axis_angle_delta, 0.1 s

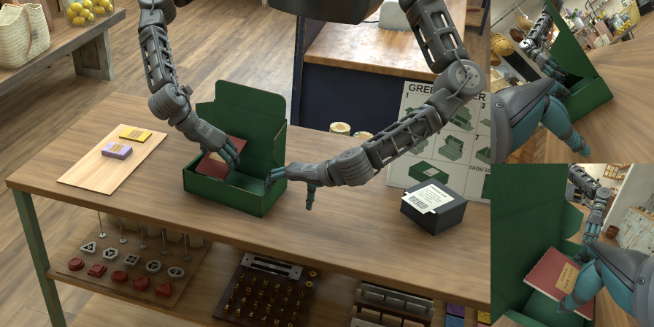R 475 -47 948, -35 -2 -94, -5 100 0, 85, tips 15 -2 125, 21 97 126, 4 98 125, -13 98 122. L 473 172 907, 4 -33 -94, -6 94 -33, 96, tips 16 12 123, 21 -105 124, 4 -106 125, -13 -107 122. Base. Camera 1488 665 1776, -70 -44 -57, -53 85 1

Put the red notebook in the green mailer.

right position: -0.2 0.2 -0.4; rotation: 0.08 0.74 -0.67 0.4; gripper: 7.0; thumb: 0.0 2.1 0.1; index: 0.0 -1.1 0.1; middle: 0.0 -0.8 0.0; ring: 0.0 -0.3 0.1
left position: -0.3 0.3 -1.3; rotation: 0.95 0.27 0.13 2.9; gripper: 8.8; thumb: 0.0 0.1 0.0; index: 0.0 1.3 0.3; middle: -0.1 0.7 0.2; ring: 0.0 0.0 0.0
base: 0.0 0.0 0.0
